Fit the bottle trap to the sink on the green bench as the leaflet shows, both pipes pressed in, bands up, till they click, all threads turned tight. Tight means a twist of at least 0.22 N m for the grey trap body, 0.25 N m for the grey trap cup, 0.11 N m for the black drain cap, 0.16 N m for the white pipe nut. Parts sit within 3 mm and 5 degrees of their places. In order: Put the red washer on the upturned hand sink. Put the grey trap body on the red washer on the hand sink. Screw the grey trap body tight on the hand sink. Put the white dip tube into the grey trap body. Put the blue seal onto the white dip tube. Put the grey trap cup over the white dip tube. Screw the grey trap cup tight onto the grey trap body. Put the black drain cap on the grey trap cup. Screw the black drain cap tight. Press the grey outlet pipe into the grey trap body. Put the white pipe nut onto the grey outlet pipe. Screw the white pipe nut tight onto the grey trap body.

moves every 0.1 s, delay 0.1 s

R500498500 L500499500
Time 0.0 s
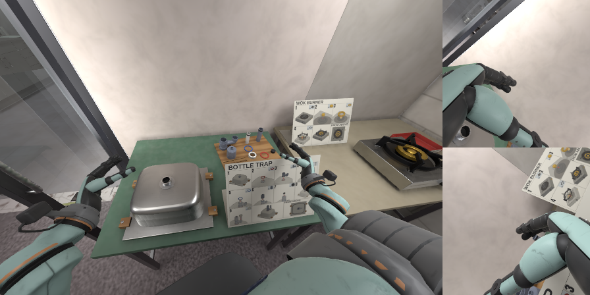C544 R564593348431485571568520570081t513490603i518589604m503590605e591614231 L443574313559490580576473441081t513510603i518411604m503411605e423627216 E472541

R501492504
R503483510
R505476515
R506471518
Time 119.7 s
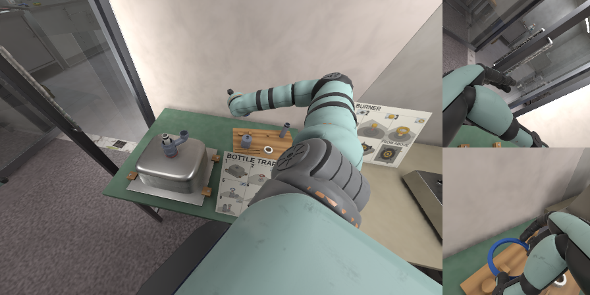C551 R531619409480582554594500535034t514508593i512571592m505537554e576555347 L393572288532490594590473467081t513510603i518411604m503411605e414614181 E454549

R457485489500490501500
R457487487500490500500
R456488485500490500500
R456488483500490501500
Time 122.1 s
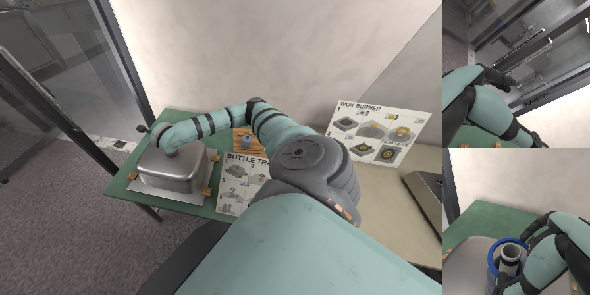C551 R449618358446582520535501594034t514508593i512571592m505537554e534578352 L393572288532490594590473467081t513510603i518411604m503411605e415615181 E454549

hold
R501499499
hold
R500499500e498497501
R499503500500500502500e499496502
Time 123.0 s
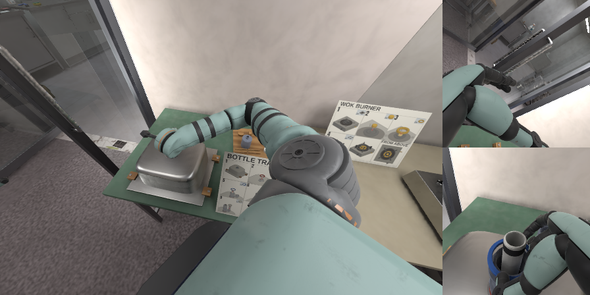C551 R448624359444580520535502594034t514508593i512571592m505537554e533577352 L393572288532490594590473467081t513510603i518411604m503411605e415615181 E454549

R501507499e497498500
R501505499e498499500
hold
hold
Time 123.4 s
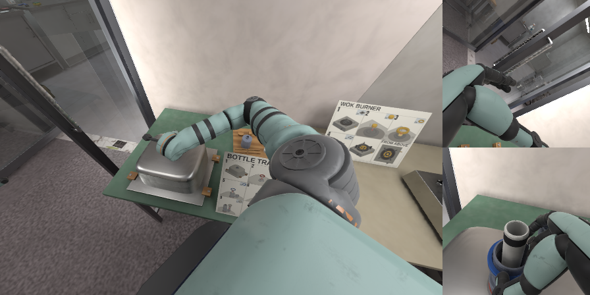C551 R448627359444580520535502594034t514508593i512571592m505538553e532576353 L393572288532490594590473467081t513510603i518411604m503411605e414615181 E454549

Rt499515496i502485497m500500499
Rt500511497i502489498
R500498500t500504500i501496500m500500499
R500497500t501499500i500500501m500500501e497493502
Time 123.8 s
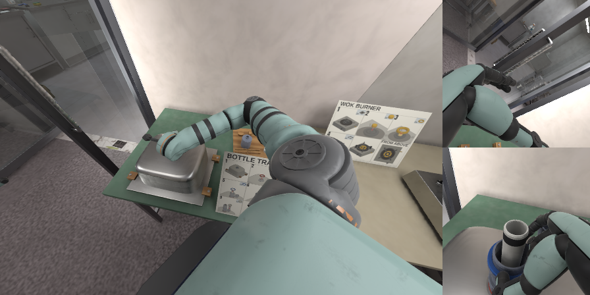C551 R448627359444580520535502594034t514508593i513571592m505538553e532576353 L393572288532490594590473467081t513510603i518411604m503411605e414615181 E454549

Rt500498502i499501502m500500501e496490503
R501497499t500497502i499502502
R501496499t499495505i500505506m500499503
R501494499t499495505i500505506m500500505
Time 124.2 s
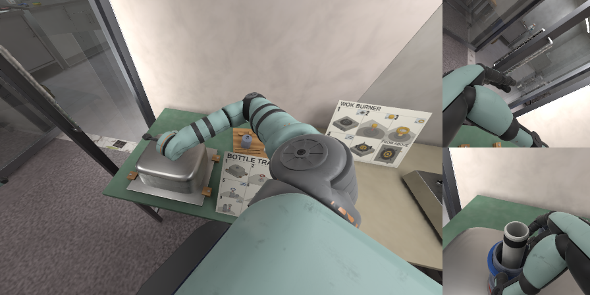C551 R448626359444580520535502594037t514505595i512573595m505538554e532573353 L393572288532490594590473467081t513510603i518411604m503411605e415615181 E454549

R501493499t499497504m500500505
R501492499m500500505
R500489499t499499501m500499504
R500486499
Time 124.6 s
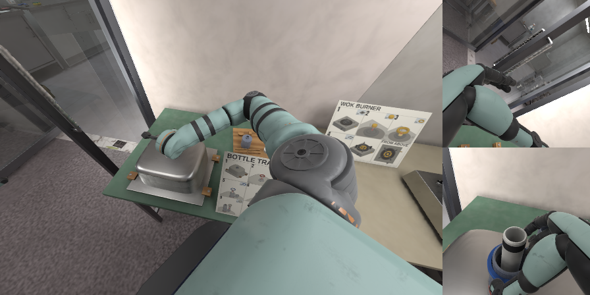C551 R448623359444580520535502594043t513502600i512577600m505537560e532572354 L393572287532490594590473467081t513510603i518411604m503411605e414614181 E454549

R501479499
R501472500
R501472499
R501476499
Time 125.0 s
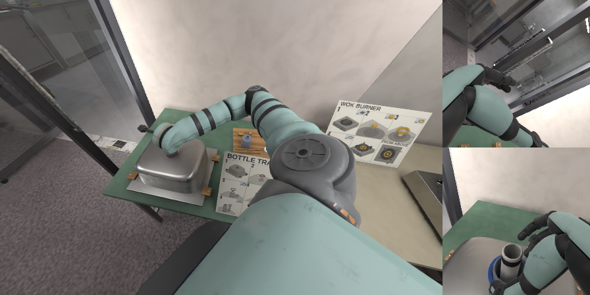C551 R448614359444580520535502594044t512501600i512577600m505536562e532566355 L393572287532490594590473467081t513510603i518411604m503411605e414614181 E454549

R501486499
R500494500
hold
hold
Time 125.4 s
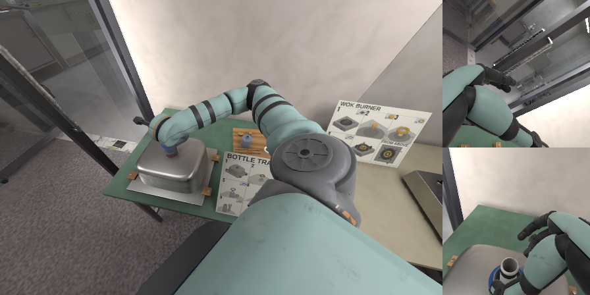C551 R448609359444580520535502594044t512501600i512577600m505536562e532564356 L393572288532490594590473467081t513510603i518411604m503411605e414614181 E454549

hold
Rt500499501i501502502m500500504
Rt501497503i502506504m499503518
Rt501492503i504508504m498520535
Rt502491502i505506503m499547537
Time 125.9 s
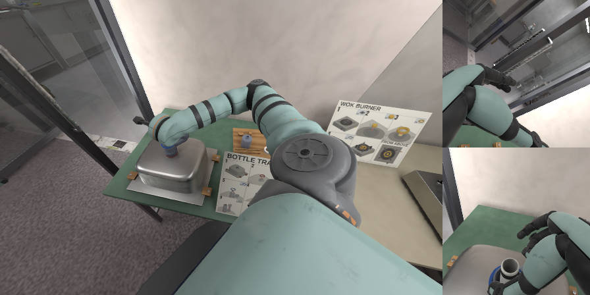C551 R448609359444580519535502594053t513497603i514584604m504540582e532564356 L393572287532490594590473467081t513510603i518411604m503411605e414614181 E454549

Rt500493501i504505501m499544524
Rm500533507
Rm500516500
hold
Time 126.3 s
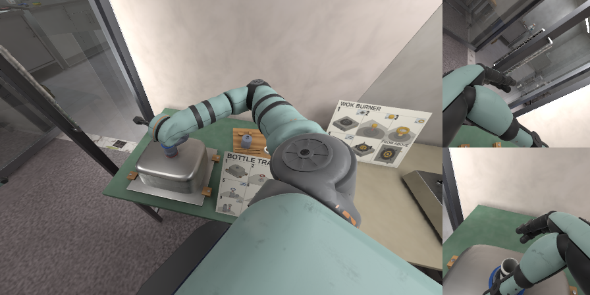C551 R448609359444580519535502594081t513490603i518588605m503587606e532564356 L393572287532490594590473467081t513510603i518411604m503411605e414614181 E454549

hold
hold
R501498502501500502500
R501498507503501504500e502498500
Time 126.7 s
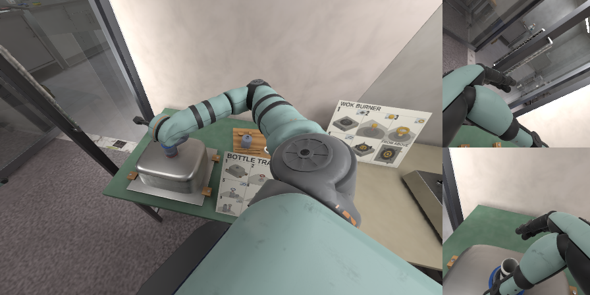C551 R448609359443580520535502594081t513490603i518588605m503590605e533564356 L393572287532490594590473467081t513510603i518411604m503411605e415614181 E454549

R502498515505503506500e505496501
R503497522506503508500e509497501
R504497528508503511500e513498501
R506496533511502512500e515497501
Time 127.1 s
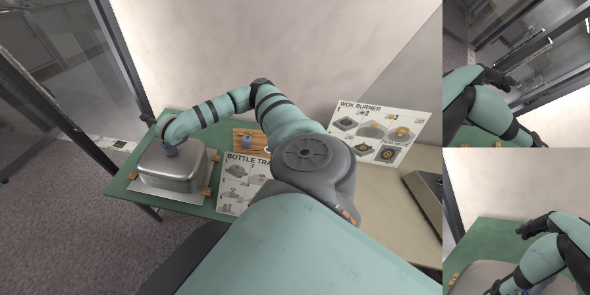C551 R449609369435570529539498592081t513490603i518588605m503590605e536563356 L393572288532490594590473467081t513510603i518411604m503411605e415615181 E454549

R509494536514499513500e519495501
R512492538515497513500
R514492536516493512500
R517494533517489509500
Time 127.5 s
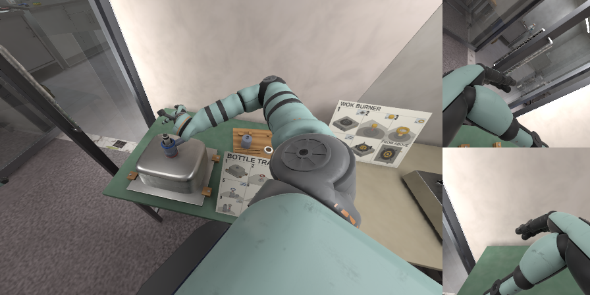C551 R453605386422549539536485592081t513490603i518588605m503590605e545561356 L393572287532490594590473467081t513510603i518411604m503411605e414615181 E454549

R520497528518486505500
R524503522516482500500
R529511515514479494500
R535520509512478487500
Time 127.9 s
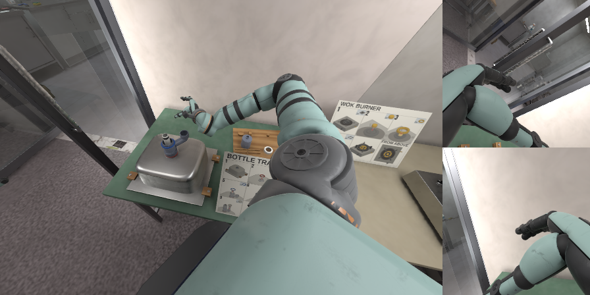C551 R462607396413541527511463592081t513490603i518588605m503590605e557558354 L393572287532490594590473467081t513510603i518411604m503411605e414614181 E454549

R542529505509478481500
R551537502506480476500
R560543501504482472500
R568544501502485469500
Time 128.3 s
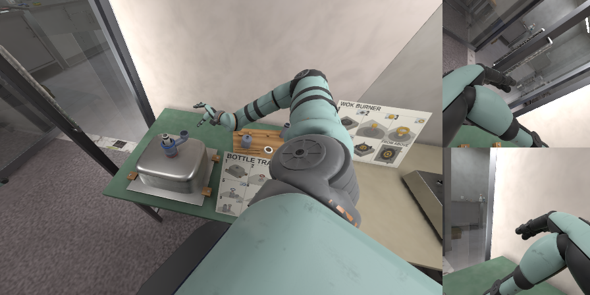C551 R484624397426567508470457585081t513490603i518588605m503590605e567553351 L393572288532490594590473467081t513510603i518411604m503411605e414615181 E454549

R575543501500488467500
R579537502499492467500
R579530502499495468500
R575523502500497471500
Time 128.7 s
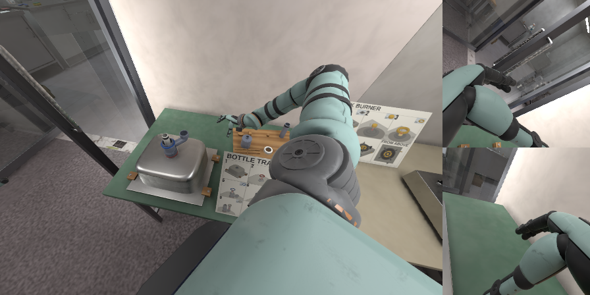C551 R518642398466594500443479579081t513490603i518588605m503590605e575548347 L393572288532490594590473467081t513510603i518411604m503411605e414615181 E454549

R568516502500498475500
R556510501500499480500
R541505501500500485500
R526501501500500490500
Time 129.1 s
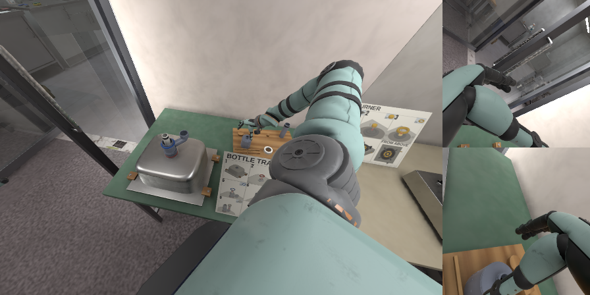C551 R544649399495600500438497578081t513490603i518588605m503590605e578545345 L393572288532490594590473467081t513510603i518411604m503411605e414615181 E454549

R512499500500500495500
hold
hold
R500498498
hold
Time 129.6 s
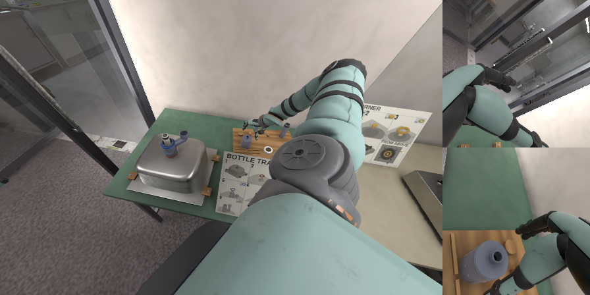C551 R548649399500600500437500578081t513490603i518588605m503590605e579544345 L393572288532490594590473467081t513510603i518411604m503411605e414614181 E454549

hold
R499498498
hold
R500498498
hold
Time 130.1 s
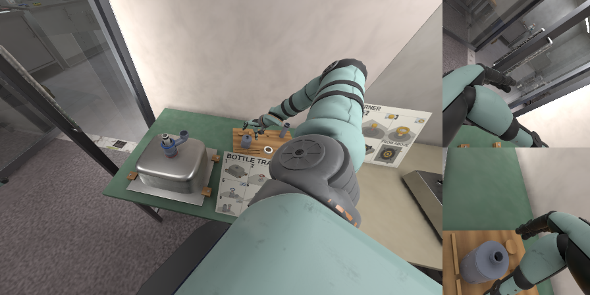C551 R547649399500600500438500578081t513490603i518588605m503590605e579544344 L393572288532490594590473467081t513510603i518411604m503411605e414615181 E454549

hold
R496510502t500505501i500497501m500496500
R493521505501501499500i500496501m500495500
R494522505m500495500
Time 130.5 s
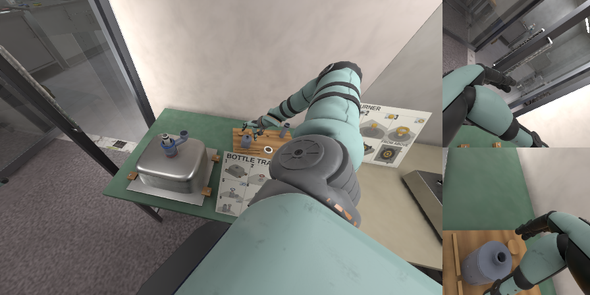C551 R546654400500600500438500578080t513494604i518585606m503587605e577549346 L393572288532490594590473467081t513510603i518411604m503411605e414615181 E454549

R497518503t499504501i500501500m500501500
R499515501t500508501i499500500m500499500
R500513499t499500500i500503499m500500499
R501507499t500503500m500498500
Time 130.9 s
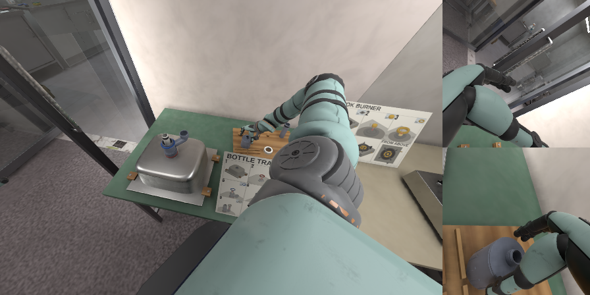C551 R545662401500600500438500579072t513499605i517582606m503585605e574556348 L393572288532490594590473467081t513510603i518411604m503411605e414614181 E454549

Rt500496499i500502499
R500498499i500502499
Rm500499500
hold
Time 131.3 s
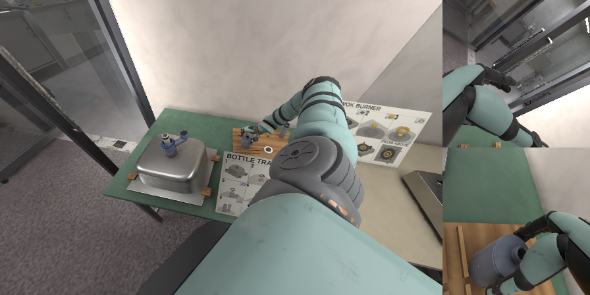C551 R545662401501600501438500579075t513495604i517580607m503584605e574556348 L393572288532490594590473467081t513510603i518411604m503411605e414615181 E454549

Rt500499500
hold
hold
R500498499
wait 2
Rt500506500i500502498m500494500
R500498499t500512500i500496498m500489500
Rt500512500i500496498m500488500
Rt500511500i500496498m500489500
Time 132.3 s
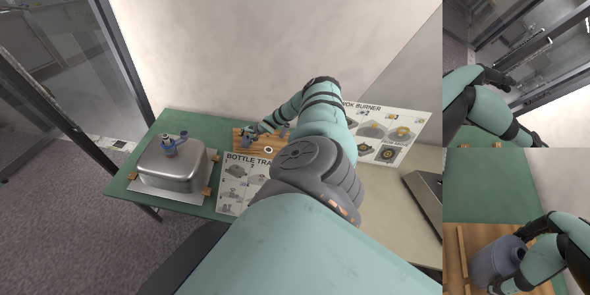C551 R545662401500600501438500579058t513505605i517576606m504574605e573556348 L393572288532490594590473467081t513510603i518411604m503411605e414614181 E454549

Rt500505500i500493499m500495500
Rt500499500i500495500m500501500
Ri500499500
Rt500508500i500497500m500497499
Rt500516499i500493500m500494499
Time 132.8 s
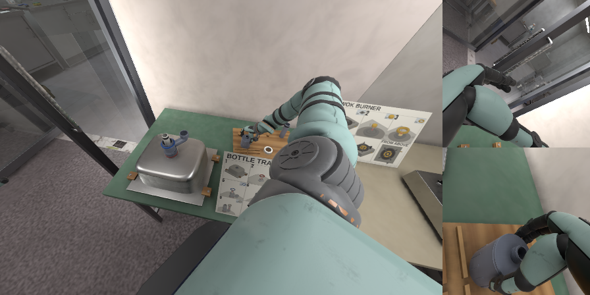C551 R545662401501600501438500579054t513506605i517573605m503572605e573556348 L393572288532490594590473467081t513510603i518411604m503411605e414614181 E454549

Rt501521498i500489500m500493499
hold
Ri500488499m500492499
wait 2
R500491499
R500484499
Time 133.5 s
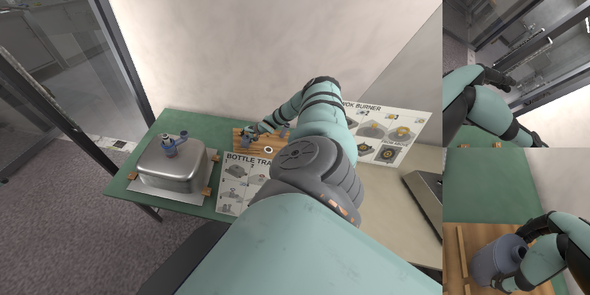C551 R545662401501600500438500579052t513507605i518572605m503572605e574555348 L393572288532490594590473467081t513510603i518411604m503411605e414615181 E454549

R500480498
R499478498
R499477498
R499479498
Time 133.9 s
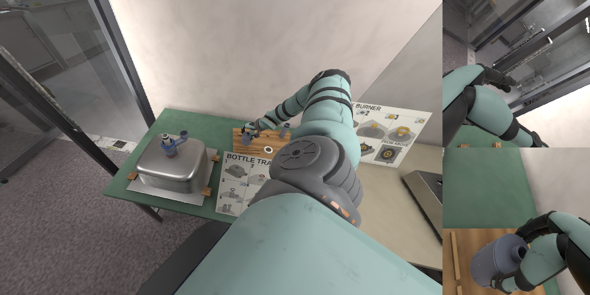C551 R545654401501600501438500579052t513507605i518572605m503572605e577549346 L393572288532490594590473467081t513510603i518411604m503411605e414615181 E454549

R500487498
hold
hold
hold
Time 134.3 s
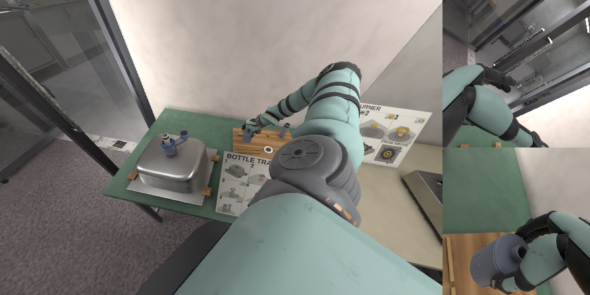C551 R545650401501600501438500579052t513507605i518572605m503572605e578546346 L393572288532490594590473467081t513510603i518411604m503411605e414615181 E454549

R497483498500501500500
R494468498500502500500
R489458498500503500500e506473491
R482453498500504500500e505472490
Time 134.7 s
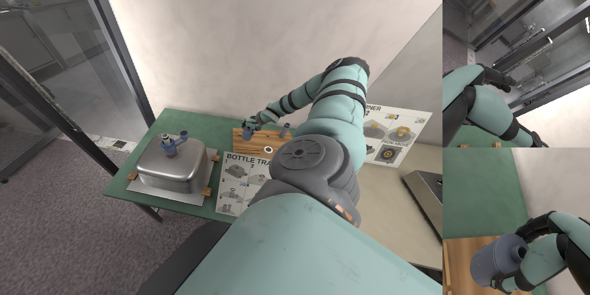C551 R543641401501600500440500580052t513507605i518572605m503572605e580539342 L393572288532490594590473467081t513510603i518411604m503411605e414614181 E454549

R475452497500505500500e507479489
R470456496499506500500
R466458496499507500500
R462461495500507500500
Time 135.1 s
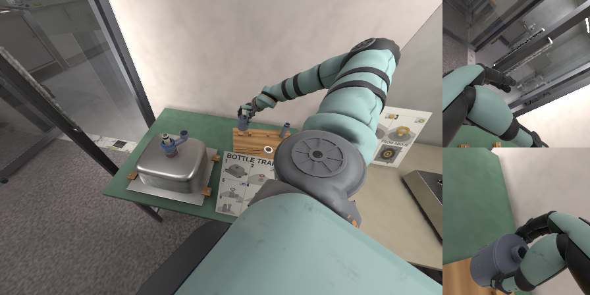C551 R532622401501600500447500585052t513507605i518572605m503572605e583532339 L393572288532490594590473467081t513510603i518411604m503411605e414614181 E454549

R459465493500506500500
R456468491500507501500
R455472489500507501500
R453475487500507500500
